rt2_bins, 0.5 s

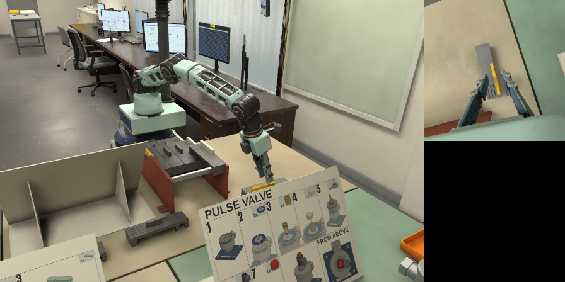R 711 182 950, 2 34 -94, 100 -4 1, 34. Base. Camera 1519 -496 1557, -79 45 -42, 49 87 2

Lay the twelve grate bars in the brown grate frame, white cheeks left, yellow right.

0 128 139 102 127 129 128 192 128 128 128
